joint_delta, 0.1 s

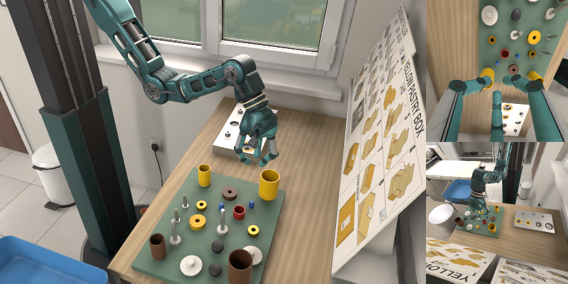R joints 5 31 90 -9 -82 -169, 597 -66 231, 1 0 -100, -95 32 -1, 26, tips 0 -21 152, 18 11 153, -18 11 153. Torso joints 845. Base. Camera 793 -720 810, -35 71 -61, 90 44 -1

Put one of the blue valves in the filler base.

R498475455500568508501t500500500i500500500m500500500 B500500500
